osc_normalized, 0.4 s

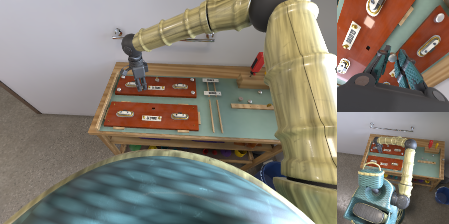R 641 285 127, -1 -1 -100, 85 52 -1, 22. Base. Camera 121 16 700, 55 13 -82, 22 -97 0

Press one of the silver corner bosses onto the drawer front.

[-0.268, 0.506, 0.090, 0.001, -0.003, -0.074, 1.00, 0.000, 0.000, 0.000]
